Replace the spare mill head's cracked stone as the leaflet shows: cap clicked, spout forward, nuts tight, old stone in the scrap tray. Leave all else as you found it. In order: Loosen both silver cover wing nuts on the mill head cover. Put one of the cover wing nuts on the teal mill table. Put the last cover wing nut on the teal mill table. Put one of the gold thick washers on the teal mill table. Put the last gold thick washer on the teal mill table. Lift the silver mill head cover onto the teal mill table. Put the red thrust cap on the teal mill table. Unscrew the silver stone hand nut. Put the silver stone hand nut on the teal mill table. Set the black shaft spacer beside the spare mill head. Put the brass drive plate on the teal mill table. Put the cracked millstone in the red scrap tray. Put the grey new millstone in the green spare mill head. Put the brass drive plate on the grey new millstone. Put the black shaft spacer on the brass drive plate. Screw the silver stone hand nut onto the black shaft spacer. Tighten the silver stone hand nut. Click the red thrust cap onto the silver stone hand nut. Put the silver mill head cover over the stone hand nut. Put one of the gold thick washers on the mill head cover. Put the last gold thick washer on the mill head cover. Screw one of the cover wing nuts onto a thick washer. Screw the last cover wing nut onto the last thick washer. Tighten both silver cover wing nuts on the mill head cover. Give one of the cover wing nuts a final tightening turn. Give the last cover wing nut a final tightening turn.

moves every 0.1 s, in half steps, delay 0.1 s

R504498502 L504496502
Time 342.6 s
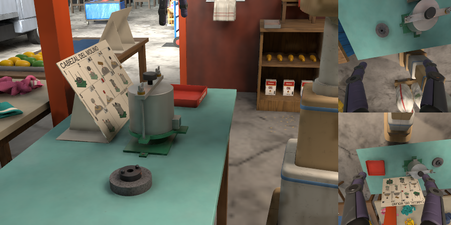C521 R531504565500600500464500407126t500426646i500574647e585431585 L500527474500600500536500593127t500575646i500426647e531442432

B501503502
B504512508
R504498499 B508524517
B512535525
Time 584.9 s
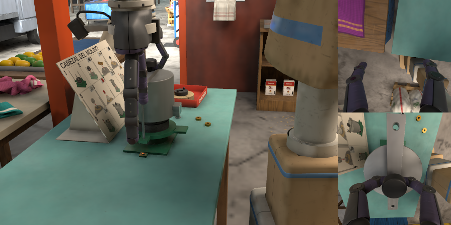C521 R481574527504600499598496478010t500485630i500512631e519479556 L485551375500600500503500600127t500575646i500426647e526472343

R503494500e497500492
Re495500491
hold
hold
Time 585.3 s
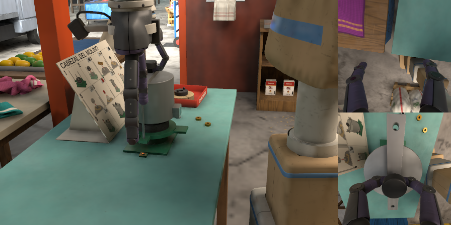C521 R481575527504600499598496478010t500485630i500512631e518480557 L485551375500600500503500600127t500575646i500426647e526472343

hold
R504488499
R505488496
hold
hold
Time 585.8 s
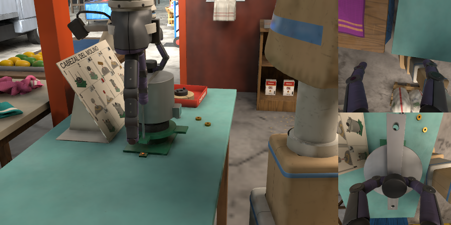C521 R482575526504600499597496478010t500485630i500512631e518479557 L485551375500600500503500600127t500575646i500426647e526472343

hold
R501490502
R500492503
R501494502e493514495
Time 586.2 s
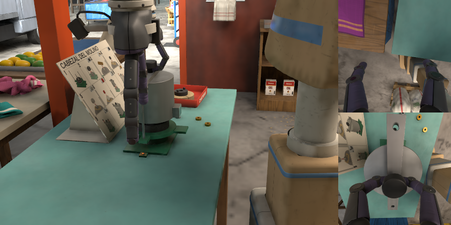C521 R481575526504600499598496478010t500485630i500512631e518480556 L485551375500600500503500600127t500575646i500426647e526472343

R503496500
R504502499
R503506500500502500500
R503516500
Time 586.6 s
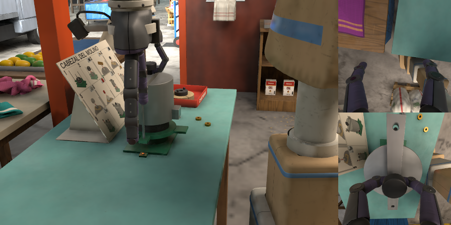C521 R481578527504600499597496478010t500485630i500512631e518483557 L485551375500600500503500600127t500575646i500426647e526472343

R502524499
R503524498
R504520499
hold
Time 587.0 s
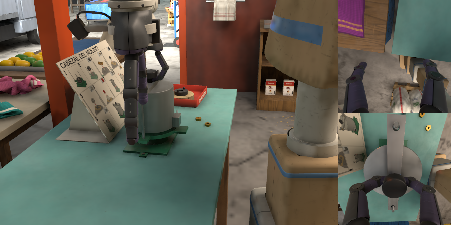C521 R481584526504600499597496477010t500485630i500512631e517486556 L485551375500600500503500600127t500575646i500426647e526472343

R503496500
hold
hold
R503502500t500513493i500481488
Rt500504498i500492497
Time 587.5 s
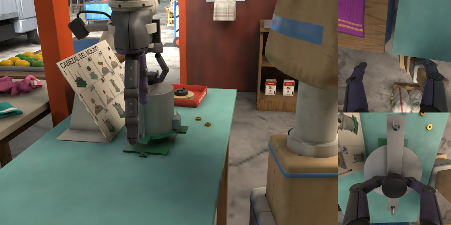C521 R481585526504600499597496477010t500485630i500512631e516487556 L485551375500600500503500600127t500575646i500426647e526472343

Rt500499500i500500501
Rt500497500i500503500
Rt500495500i500505500
Rt500483500i500518499
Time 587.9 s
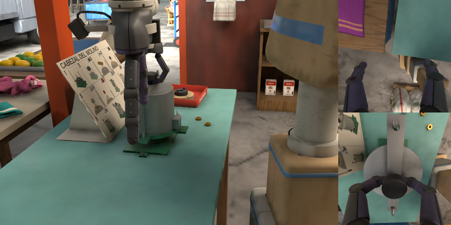C521 R481585526504600499597496477013t500484630i500514632e516487556 L485551375500600500503500600127t500575646i500426647e526472343

Rt500477502i500523498
Rt500480502
Rt500496500i500506500
Rt500505499i500499501
